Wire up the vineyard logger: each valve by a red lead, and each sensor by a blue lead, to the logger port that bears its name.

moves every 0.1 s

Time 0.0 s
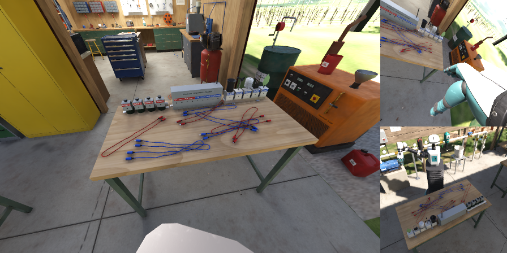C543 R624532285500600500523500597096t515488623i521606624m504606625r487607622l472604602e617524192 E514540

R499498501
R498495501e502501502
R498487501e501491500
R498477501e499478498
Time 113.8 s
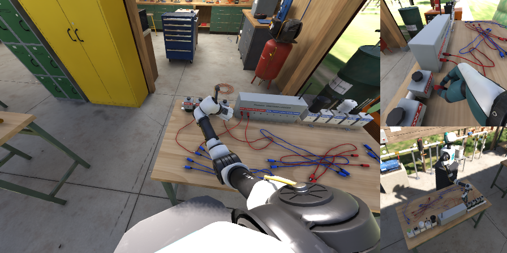C549 R554640404507578562597508478002t515535625i516558626m507545564r490543557l478542551e536616302 E478548

R500498503
R500498502
Rt502510497
R499498500t502512497i501488496
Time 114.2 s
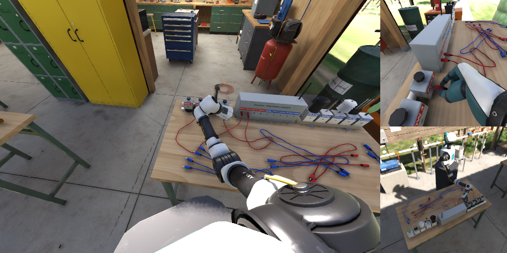C549 R554640406507578562597508478001t514535624i516558626m507545564r490543557l478542551e536615304 E478548

Rt503514496i502486495m500500499r500500499
Rt503515495i502485494
R499499501t503517494i503482493
R499499503t503518494
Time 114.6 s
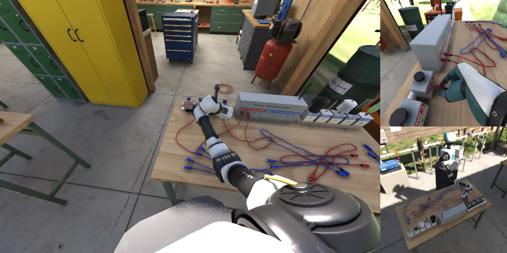C549 R554640406507578562597508478001t515536624i516557626m507545563r490543556l478542551e536615304 E478548

R498498504
hold
hold
hold
Rt504520492i504479491
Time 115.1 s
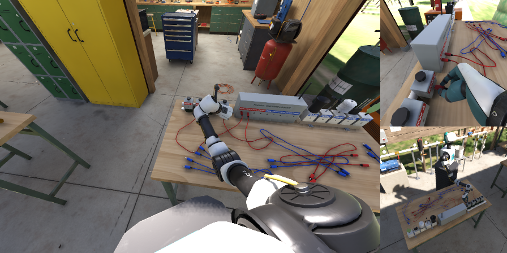C549 R554640407508579561597508477000t514536624i516558626m507545563r490543556l478542551e536614305 E478548

Rt505527488i505472487
Rt506528487i506471486
R499498502
R499498503t505527488
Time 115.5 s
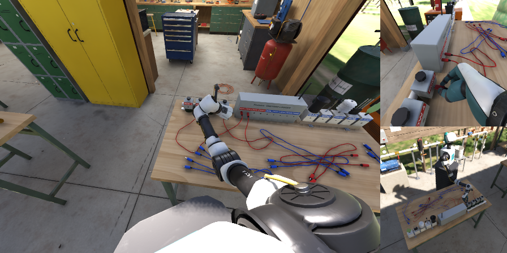C549 R554640407508579561597508477000t515538624i516558626m507545563r490543556l478542551e536614305 E478548

R500498504
hold
hold
hold
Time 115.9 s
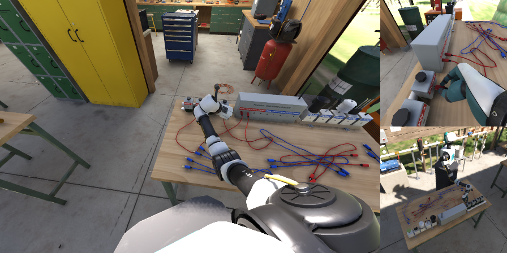C549 R554640407508579561597508477000t514538624i516558626m507545563r490543556l478542551e536614305 E478548

R499498500
R499498498t505520492i504477490
R499498497t501507498i501492498
R499498498t499499500i499501500
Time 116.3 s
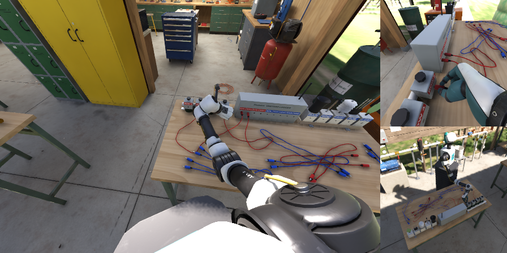C549 R554639406507578562597508478000t514537624i516559626m507545563r490543556l478542551e536615304 E478548

Rt499497500i499503500
Rt499495499i499505499
Rt500493500i499506499m500499505r500499502l501498502
Rt501495500i499504499m500499504r500498506l500499503
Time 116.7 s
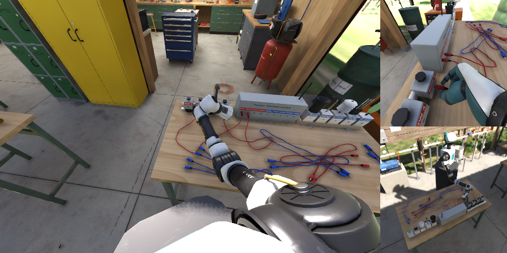C549 R554639406507578562597508478008t513531624i515564625m507544565r490542557l478541552e536615304 E478548

Ri500501500m500499507r500499504l501498506
Rt501500500r500499503
R499499496504499500500m500501504r500500502l500500503
R499501493508497499500m499501503l500500502
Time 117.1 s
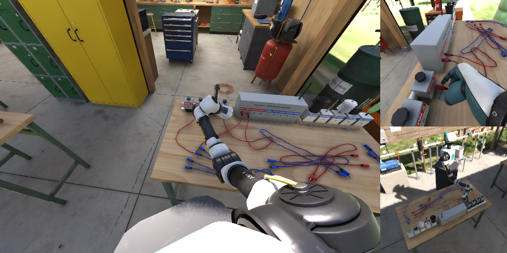C549 R554640406507577564597509479009t514530624i515564626m507544571r490541562l478540557e536615303 E478548

R499502490510496498500r500500502
R500501490511496498500m500500502r500500502
R499501490511496499500r500500502l501500501
R499502491510496499500m500500501r500500502
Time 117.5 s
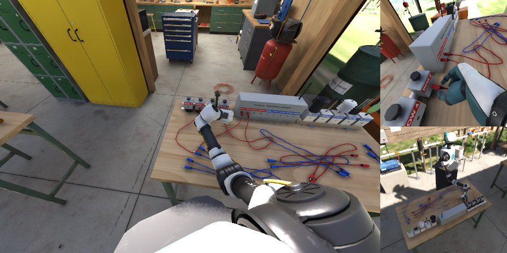C549 R554641403504567574598510485009t515530624i515564626m506544573r490541564l479539559e539621295 E478548

R499501494507497499500m500499501
hold
Rr500499501
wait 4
R501498499
